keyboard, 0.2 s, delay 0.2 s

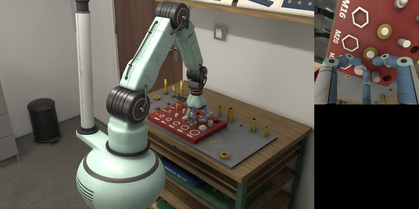R 168 793 1431, 1 100 1, 79 -1 62, 29, tips 0 -22 132, 20 12 132, -20 11 132. Base. Camera 1681, -1 44 90, 100 3 0

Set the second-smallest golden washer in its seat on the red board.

> d19 f3 s30 e8 x3 index 1 1 0 middle 0 0 1
